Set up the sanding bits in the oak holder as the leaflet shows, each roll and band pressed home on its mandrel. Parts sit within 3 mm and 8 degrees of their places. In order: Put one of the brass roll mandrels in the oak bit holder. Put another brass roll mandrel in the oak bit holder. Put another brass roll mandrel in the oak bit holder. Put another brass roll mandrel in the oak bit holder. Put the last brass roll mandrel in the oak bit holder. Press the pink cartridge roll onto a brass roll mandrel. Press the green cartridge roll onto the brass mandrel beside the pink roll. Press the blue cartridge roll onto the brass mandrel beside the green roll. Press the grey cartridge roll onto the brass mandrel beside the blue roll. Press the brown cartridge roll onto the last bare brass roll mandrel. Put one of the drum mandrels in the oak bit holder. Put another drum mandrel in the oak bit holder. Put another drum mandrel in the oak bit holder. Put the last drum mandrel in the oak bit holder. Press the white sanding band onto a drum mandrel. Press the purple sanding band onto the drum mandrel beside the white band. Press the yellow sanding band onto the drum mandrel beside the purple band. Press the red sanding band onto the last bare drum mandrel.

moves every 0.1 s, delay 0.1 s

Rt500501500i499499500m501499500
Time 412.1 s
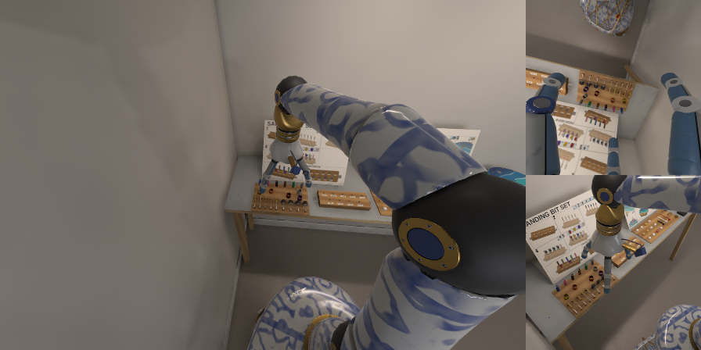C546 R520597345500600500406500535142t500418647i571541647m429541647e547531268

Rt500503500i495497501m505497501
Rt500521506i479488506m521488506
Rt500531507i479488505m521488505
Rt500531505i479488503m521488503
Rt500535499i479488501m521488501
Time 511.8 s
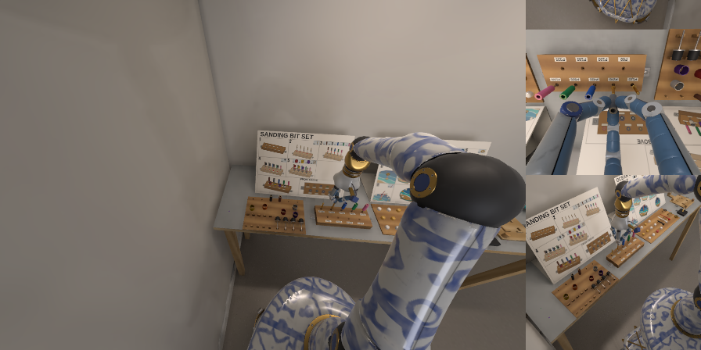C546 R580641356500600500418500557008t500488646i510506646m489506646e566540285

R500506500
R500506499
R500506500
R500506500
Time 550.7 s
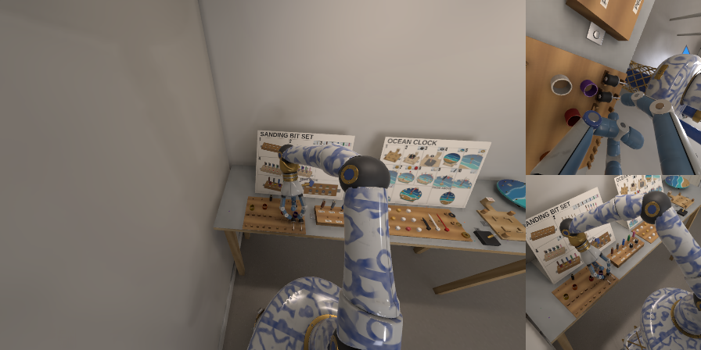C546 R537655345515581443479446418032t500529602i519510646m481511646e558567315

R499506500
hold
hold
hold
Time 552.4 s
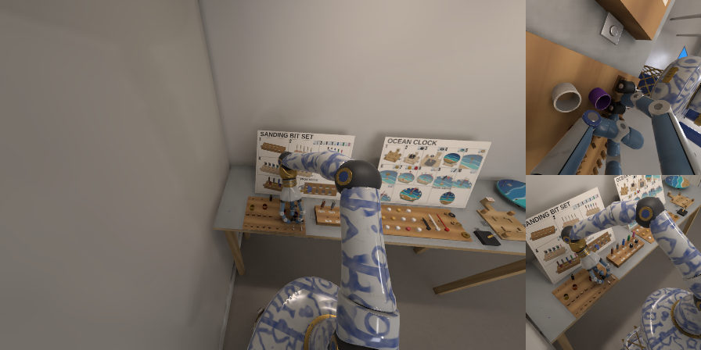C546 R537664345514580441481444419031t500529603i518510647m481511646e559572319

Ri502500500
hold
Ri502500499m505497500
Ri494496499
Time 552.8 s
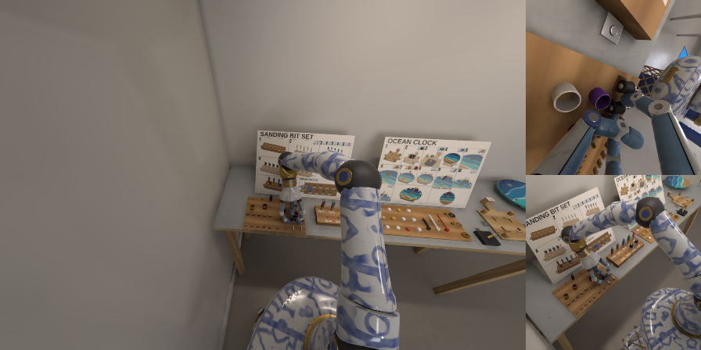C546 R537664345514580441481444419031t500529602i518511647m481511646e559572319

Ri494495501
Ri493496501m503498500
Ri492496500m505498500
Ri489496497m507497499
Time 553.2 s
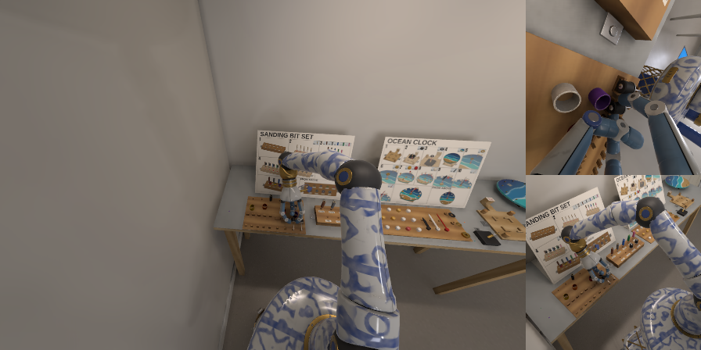C546 R537664345514580441481444419026t500529603i516507648m484508647e559572319

Ri488497494m508497498
Ri492501496m510497496
Ri495504497m511497494
Ri496505497m511499495
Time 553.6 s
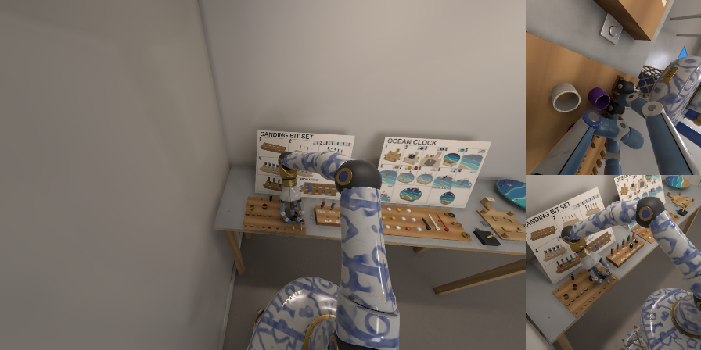C546 R537664345514580441481444419025t500529602i514507648m485508648e559572319

hold
hold
hold
R501495500
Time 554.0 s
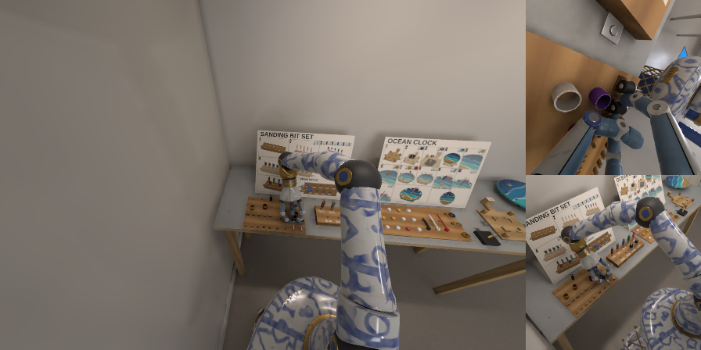C546 R537664345514580441481444419027t500529603i517510647m487509647e559572319

R501492500
R500493500
hold
hold
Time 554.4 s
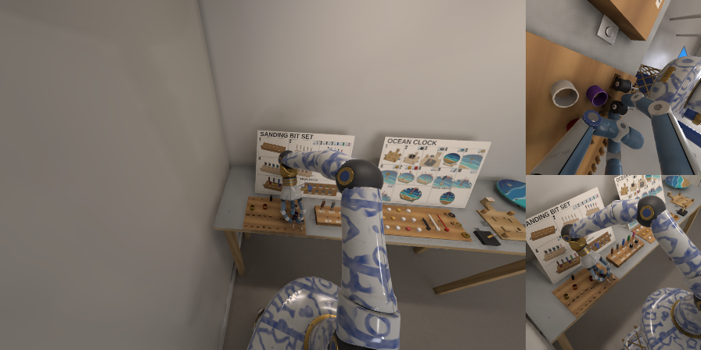C546 R537662345514580441481444419027t500529602i517512647m488508647e559571318

hold
R500495500
R501490500501501500500
R503486499504502498500
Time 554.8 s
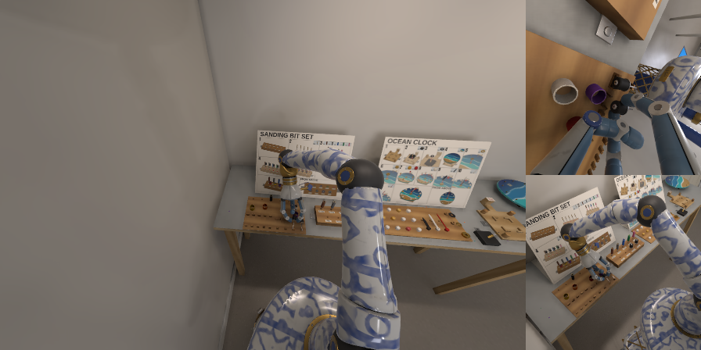C546 R537661345514580442481444419027t500529602i517512647m488508647e559571318

R506485499508503495500
R510485499513506493500
R514486499516508491500
R519486498519509489500
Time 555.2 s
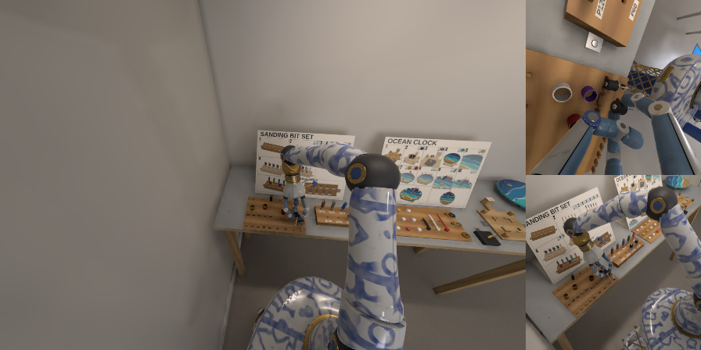C546 R540655345516587453472458414027t500529603i517512647m488508647e560562312

R522486499522510488500
R526486499523510488500
R529487498523510487500
R531489498522510487500
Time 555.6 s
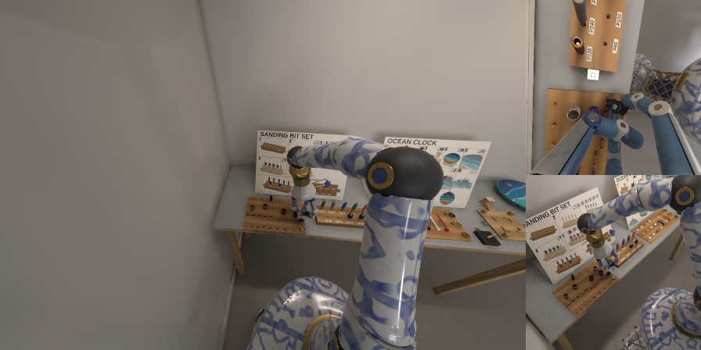C546 R550649345527594478455492411027t500529602i517512647m488508647e559547298

R532490499522510487500
R533492499523510487500
R533493499523510487500
R532495499523510487500
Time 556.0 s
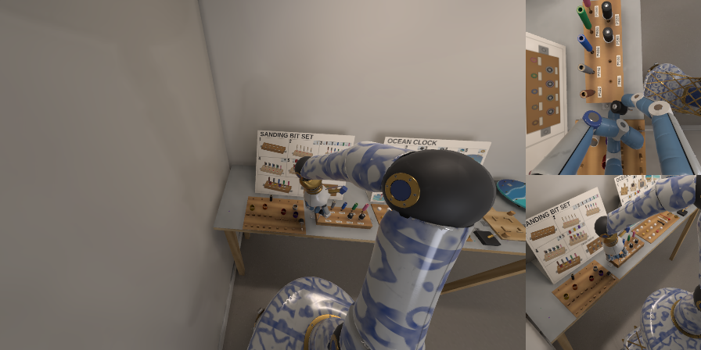C546 R565646346542591504444530423027t500529603i517512648m488508647e555538284

R530497499523511487500
R527499499523511486500
R524500500523510487500
R520502500521509488500
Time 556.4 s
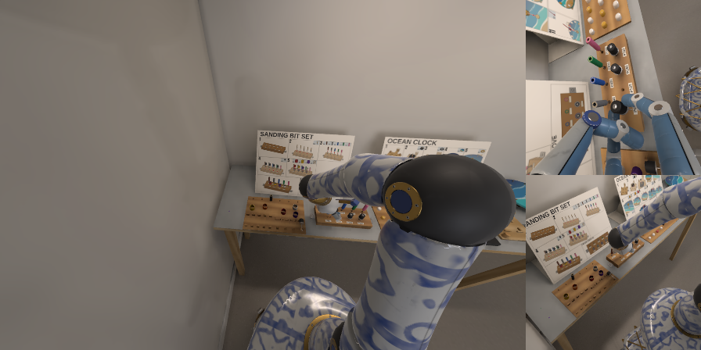C546 R577644346560576524442562447027t500529602i517512648m488508647e551535278

R516503500519508489500
R511504501515507491500
R507505501511505493500
R504507500507503495500
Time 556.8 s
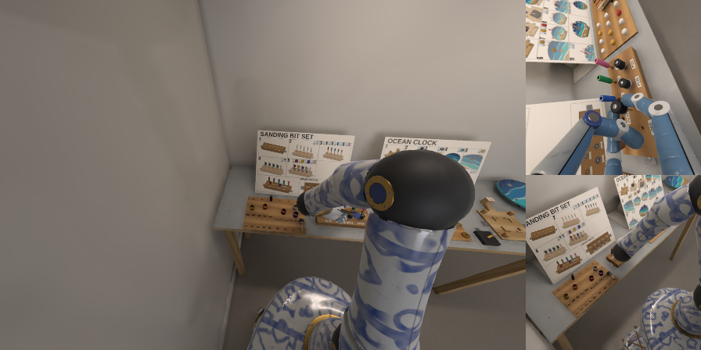C546 R584645346572560534447580471027t500529603i517513648m488508647e549537283

R502507500
R501505500
hold
hold
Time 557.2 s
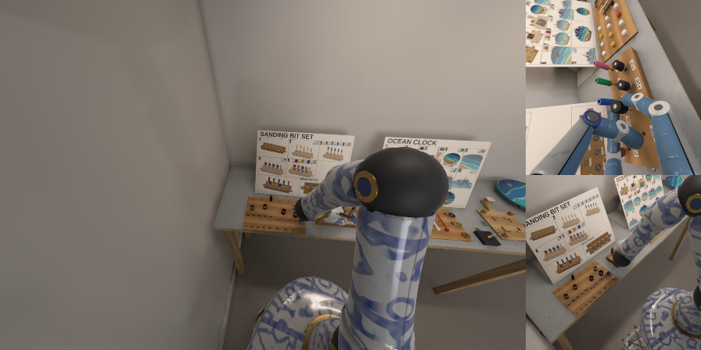C546 R585647346575557535449582475027t500529602i517513648m488508647e547540288

hold
hold
R499500501495500498500
R499501503490500497500e502505508
R498502504487501496500
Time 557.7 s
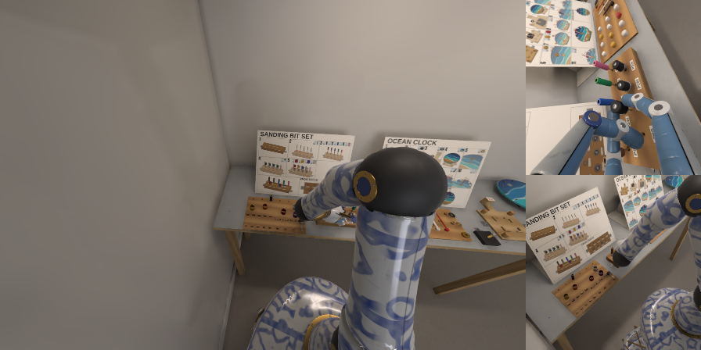C546 R585647346575557534450582473027t500529602i517513648m488508647e547540288

R499502503487501496500
R499502502492500497500
R500502501
R501503500
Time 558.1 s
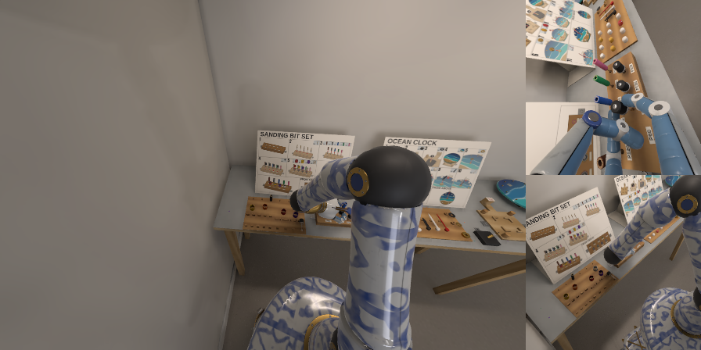C546 R584648347578557524454580460027t500529603i517513648m488508647e548542292

R500505500
R500506500
R500506500
R500506500
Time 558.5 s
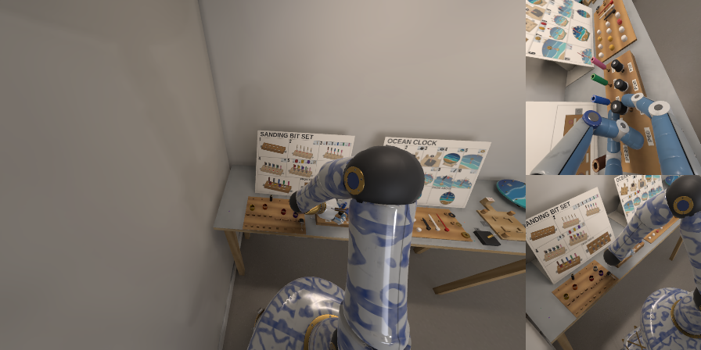C546 R584650347579557524454580460027t500529602i517513648m488508647e547544294

R500505500
R500505500
R500505500
R500505500
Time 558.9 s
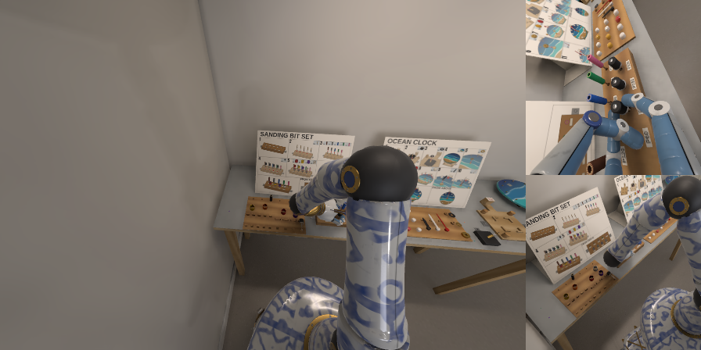C546 R584653347579557524454580460027t500529603i517513648m488508647e547545296

hold
hold
hold
hold
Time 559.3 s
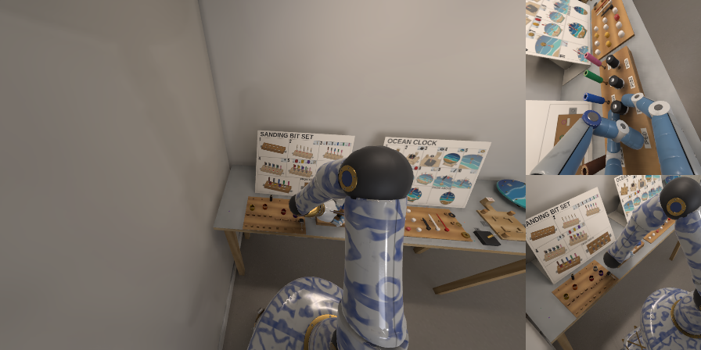C546 R584654347579557524454580460027t500529603i517513648m488508647e547546297

Ri501497498m493504500
Ri502495498m493504499
Ri503494497m493504499
Ri501498499m496503500
Ri499502501m499500501
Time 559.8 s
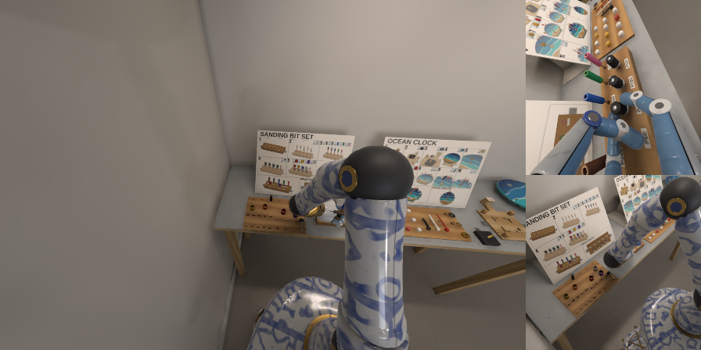C546 R584654347578557524454580460031t500529602i519508645m482511646e547546297

Rm501499501
Ri499502501
hold
Rm501499500
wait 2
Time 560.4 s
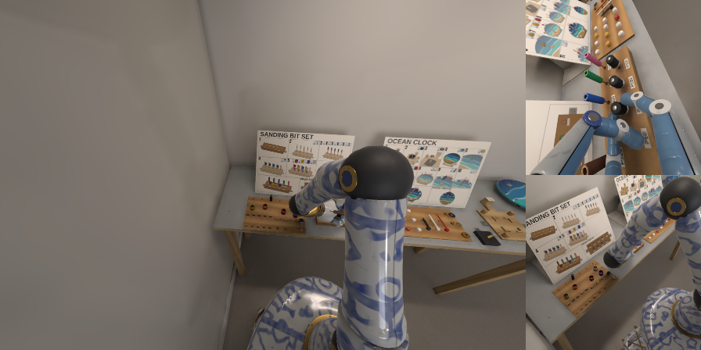C546 R584654347579557524454580460031t500529602i518510646m482511647e547546297

R496496499
R492492497
R489488496498499502500
R487487497495497503500
R486489498491495507500
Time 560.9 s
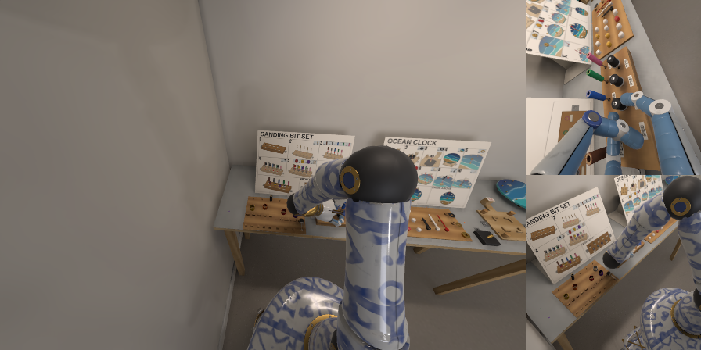C546 R581651346578558524454579459031t500529603i518510646m482510647e546544294

R485492499487493510500
R483493499482491513500
R480494499479490515500
R477496500478489517500
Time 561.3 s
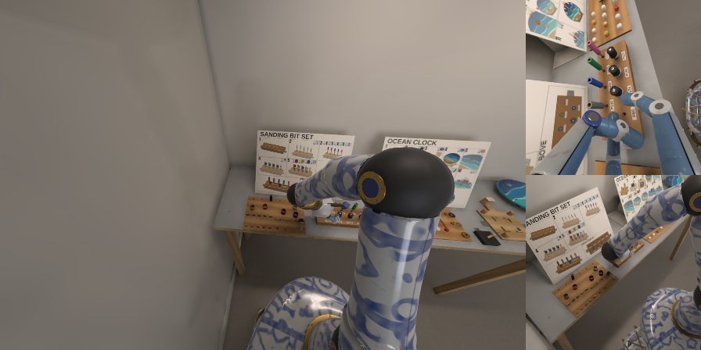C546 R574648346567571519449563441031t500529602i518510646m482510647e549539286

R475498501478489517500
R474500501478489517500
R473502501477488518500
R474504501477488518500
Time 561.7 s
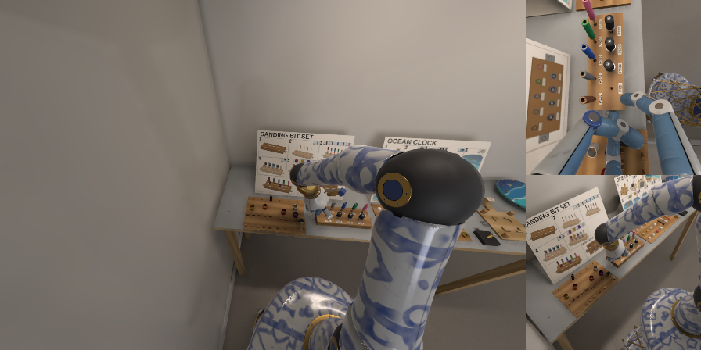C546 R564647345547588503450529418031t500529603i518510646m482510647e554538285

R476505501477489518500
R478507501477489517500
R480509502478489517500
R483511502479489517500
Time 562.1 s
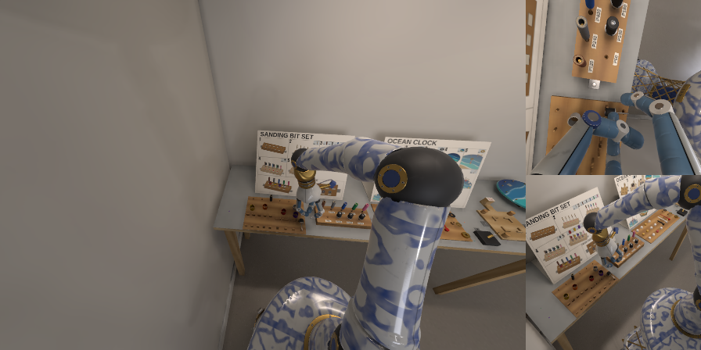C546 R552649345526594478463489408031t500529602i518510646m482510647e560545295

R486511501480491515500
R490512501484492512500
R493512501488494509500
R497512500493497506500
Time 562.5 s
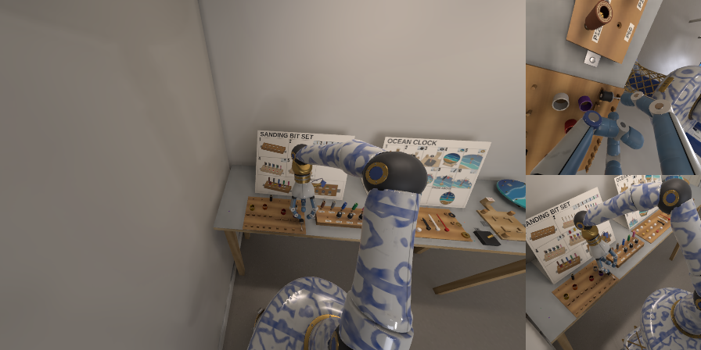C546 R546654345511589455481457412031t500529602i518510646m482510647e565558307

R499511500
R500507499
R500502500500500500500
R500500500
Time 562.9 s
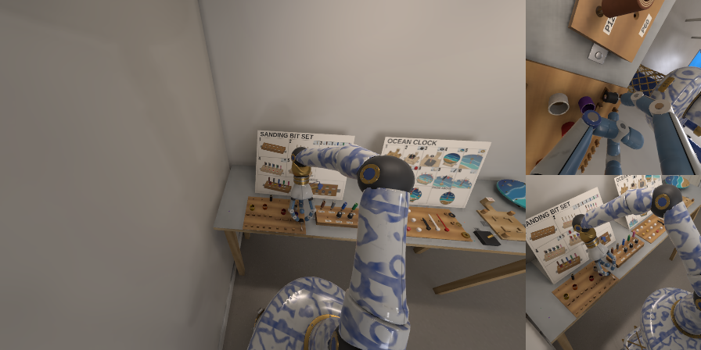C546 R545658344508586449486451414031t500529603i518510646m482510647e566563311

hold
hold
hold
R501505499
R501510499
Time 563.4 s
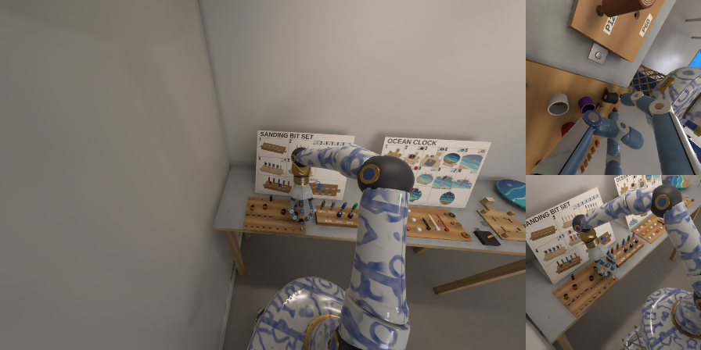C546 R545658345508586449486451414031t500529602i518510646m482510647e566563311

R501512499
R501511500
R501509500
R501506500
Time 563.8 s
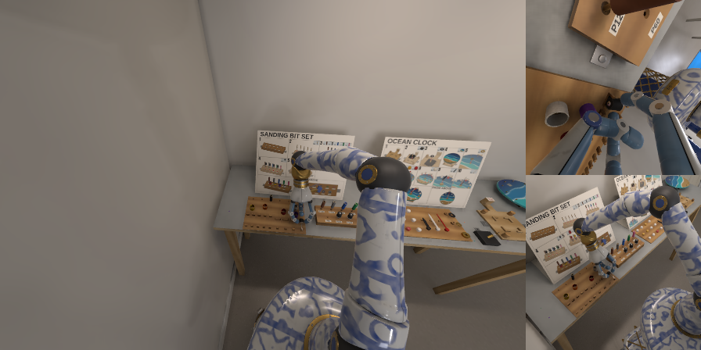C546 R545663344508586449486450414031t500529603i518510646m482510647e567565313

hold
R500501500
hold
hold
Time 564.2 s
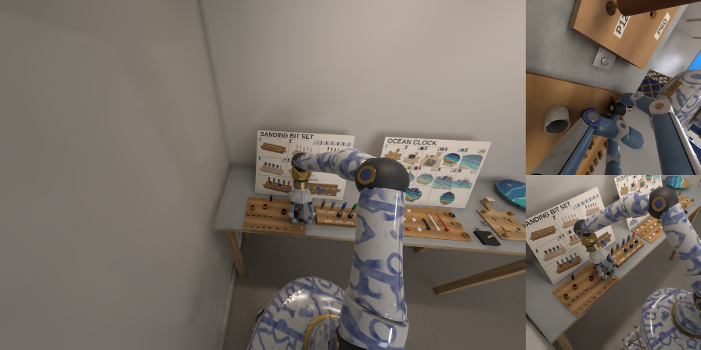C546 R545664344508586449486451414031t500529602i518510646m482510647e567566313

Ri495498500m505497500
hold
hold
Ri495498500m504498499
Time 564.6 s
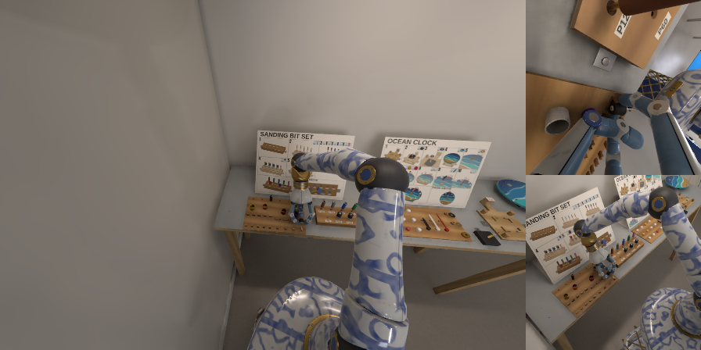C546 R545664344508586449486451414028t500529602i516509647m484509647e567566313

Ri493497499m506497498
Ri491496498m508496498
Ri489496496m510496497
Ri488496495m511496496
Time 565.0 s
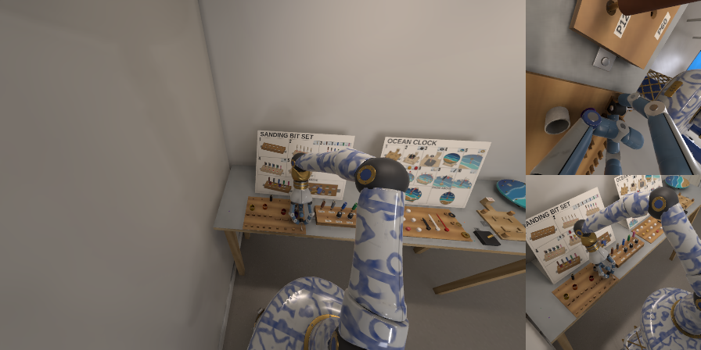C546 R545664344508586449486451414026t500529603i515508648m485508648e567566313

Ri488497494m512496494
hold
hold
hold
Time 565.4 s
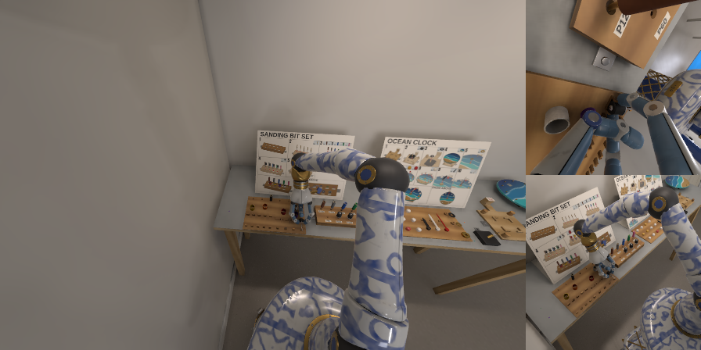C546 R545664344508586449486451414024t500529602i515507647m486507647e567566313

R500496500
R500492500
R500493500
hold
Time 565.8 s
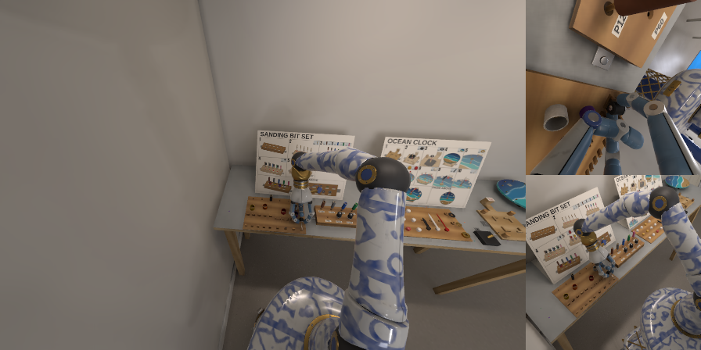C546 R545663344508586449486451414024t500529603i515506647m485506647e567565313

hold
hold
R501495499
R501490500500500499500
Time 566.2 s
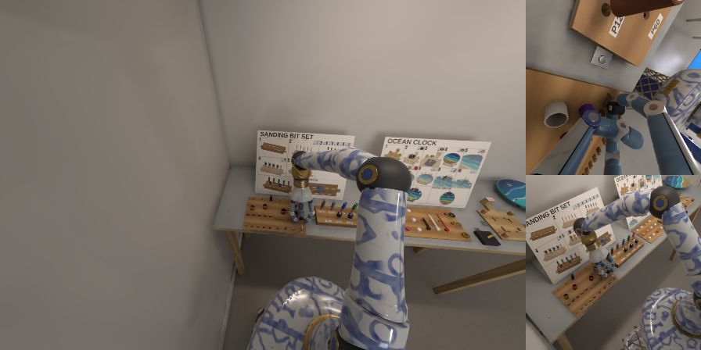C546 R545662344508586449486451414024t500529602i515506647m485506647e567565312

R502488500504502497500
R503489499508504495500
R506488499512506493500
R508488499516508491500
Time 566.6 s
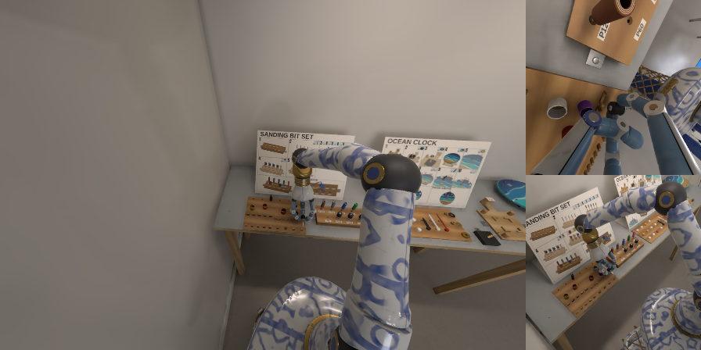C546 R546657344511589456481458411024t500529603i514506647m485506647e566560309

R510488499519510488500
R512487499521511487500
R515486500522511487500
R517487500523511486500
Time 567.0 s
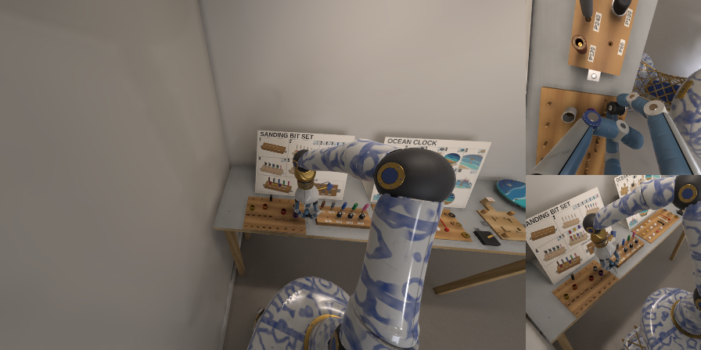C546 R552653345522596480463489408024t500529602i514506647m485506647e562547297

R517488500522511486500
R518489500522511486500
R519490500522511486500
R519491500523511486500
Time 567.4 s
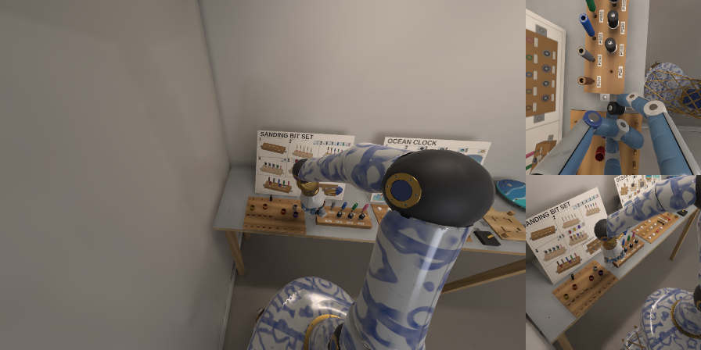C546 R560648346539592506450527418024t500529602i514506647m485506647e555538284

R518493500523511486500
R517495501522511486500
R516497501522511486500
R514499501522511486500
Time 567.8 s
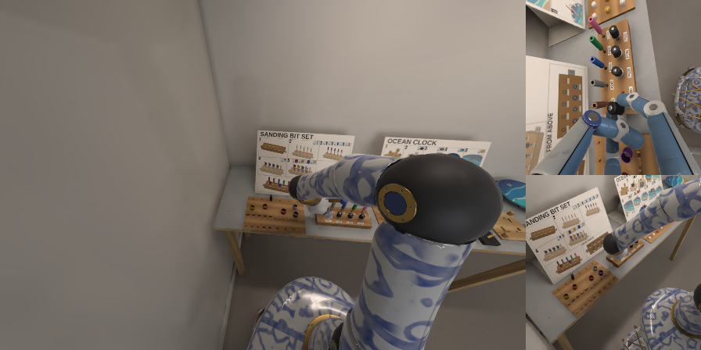C546 R568644347558577526447560441024t500529603i514506647m485506647e549535279

R511501501521511486500
R509503501519510487500
R506504501516508490500
R505506500512505493500
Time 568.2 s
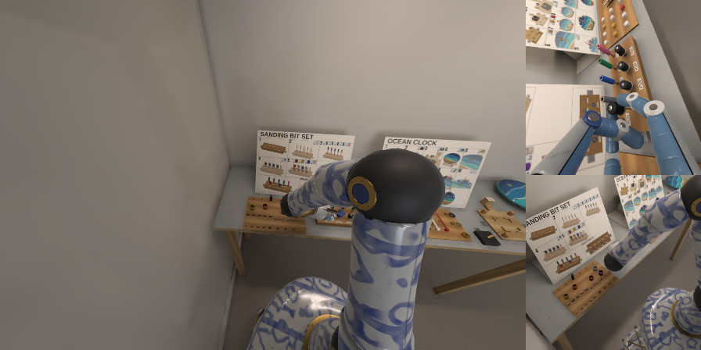C546 R573644347574556536453583469024t500529602i514506647m485506647e544538285

R503508500507503495500
R502508500503502497500
R500505500
hold
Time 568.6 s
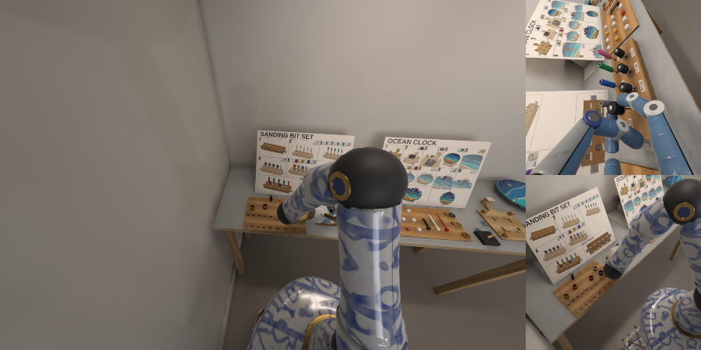C546 R574647347579548538457588479024t500529603i514506647m485506647e541543292

hold
hold
R500501500500500501500
R499503499500500502500
R499505499500500503500
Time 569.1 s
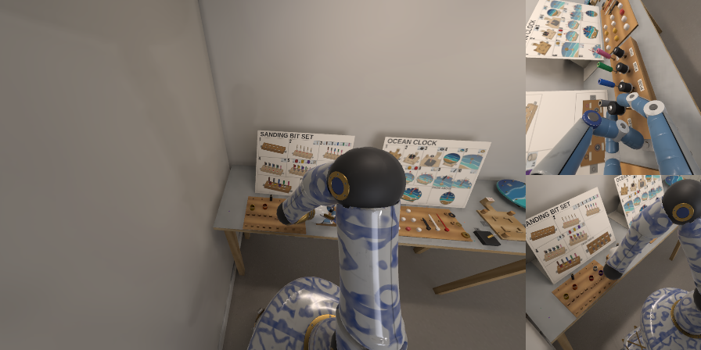C546 R574648347579549538456587479024t500529602i514506647m485506647e541543293

R499505499
R500504500
R500504500
R500505500
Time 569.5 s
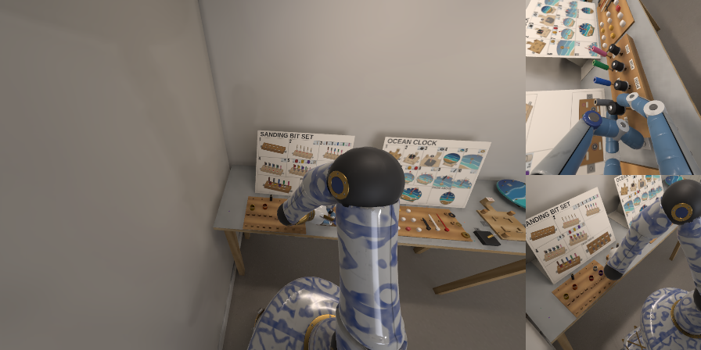C546 R573650347578551538454586479024t500529602i514506647m485506647e541544293

R500505500
R500505500
R500506500
R500506500
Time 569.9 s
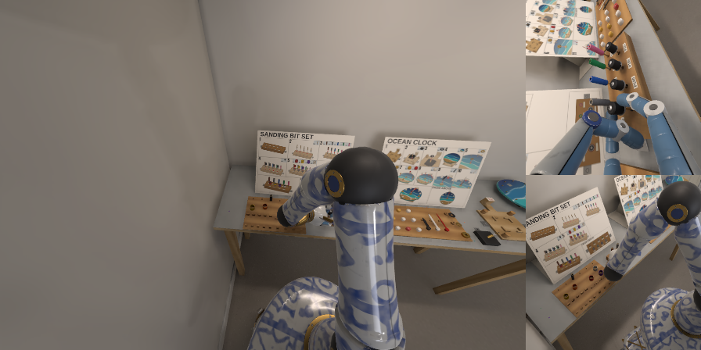C546 R573652347578551538454586479024t500529603i514506647m485506647e540545295

R500506500
R500505500
R500505500
hold
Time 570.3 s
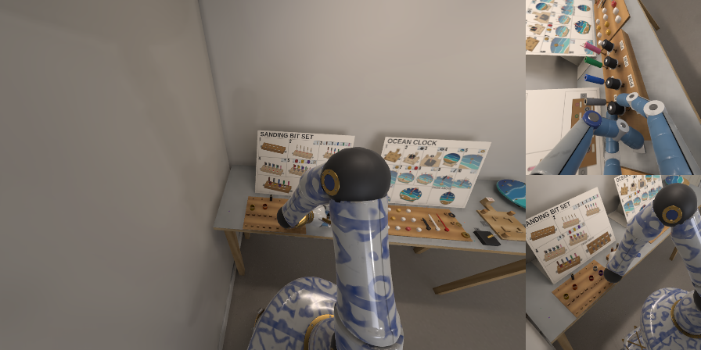C546 R573654347578551538454586479024t500529602i514506647m485506647e540547297

hold
hold
Ri505503500m495503500
Ri508504500m492504500
Ri508504500m492504500
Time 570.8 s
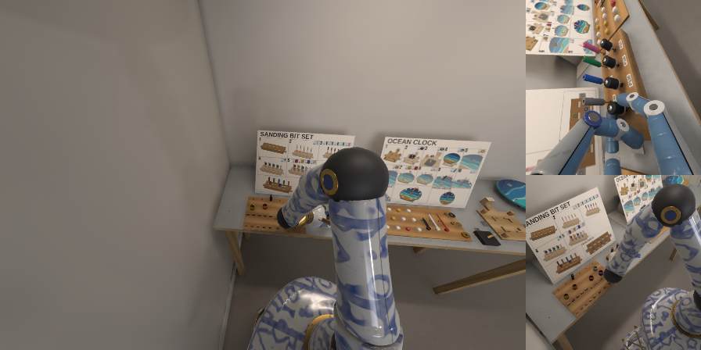C546 R573655347578551538454586479025t500529603i515506647m485506647e540547298

Ri504503500m496503500
Ri499501500m501501500
Ri497500500m503500500
Ri497500500m503500500
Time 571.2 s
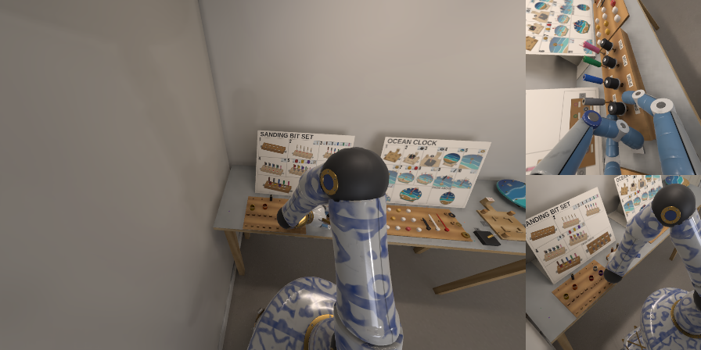C546 R573655347578551538454586479035t500529602i521510647m478510647e540547298

hold
hold
hold
R497496498
R494492497
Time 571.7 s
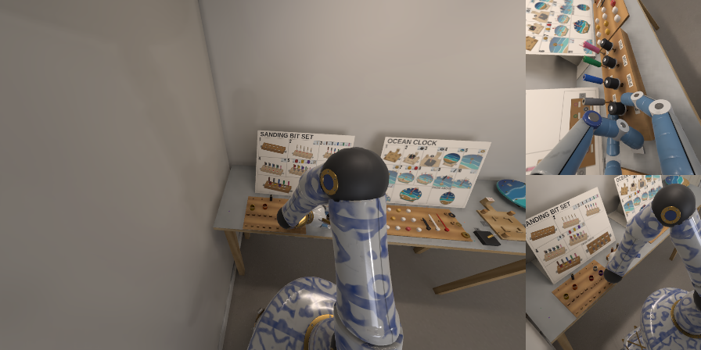C546 R573655347578551538454586479032t500529602i519510647m481510647e540547298

R490485495
R489481494
R493482496
R497487498
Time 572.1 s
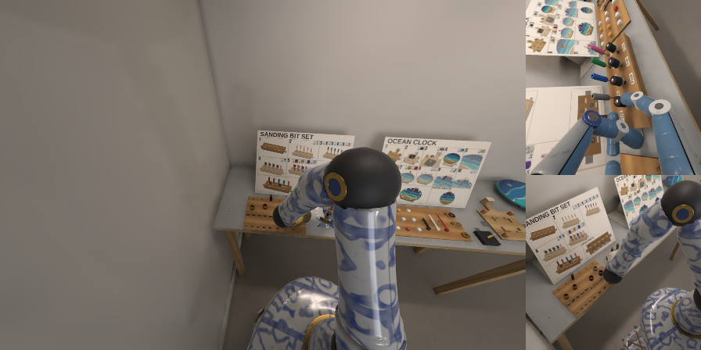C546 R569648345577551538454586479031t500529603i519510647m481510647e539544293

R499493500
hold
hold
hold
R498499502500501501500t500469536i499500500m501500500
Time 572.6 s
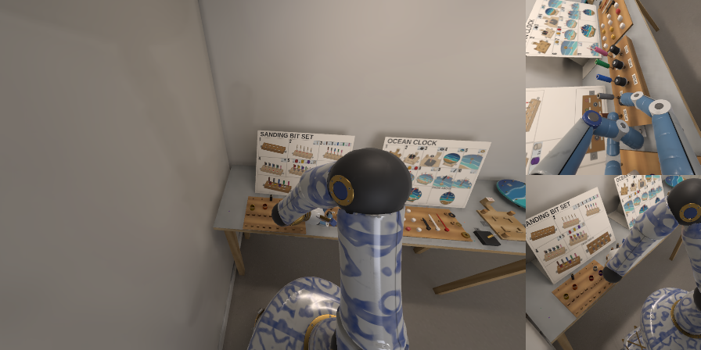C546 R569646345578551538454586479031t500529602i519510647m481510647e540542290

R495498503501503504500t500454542i502502500m498502500
R493498505501506507500t500455533
R492499506501510511500t500473512
R489499508501513515500t500488504
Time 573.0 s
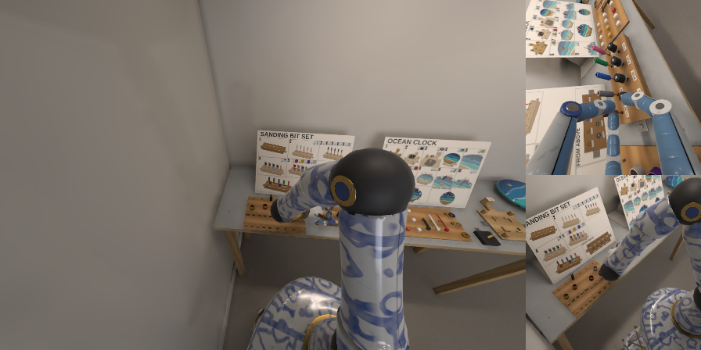C546 R567646346577554535449584482022t500488643i520511647m480511647e540541289

R485500510501515518500
R482500512501517520500
R481501513501518521500
R479502514501518522500
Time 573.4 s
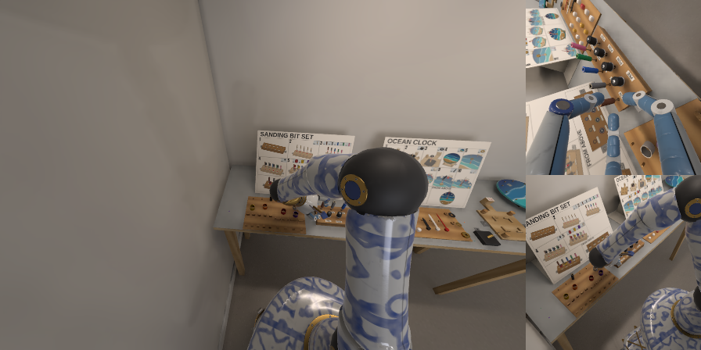C546 R561646349567571520428569497032t500476647i521512647m479512647e543540289

R479504514502518522500
R480505514502518522500
R481506514501519522500
R482507513501519522500
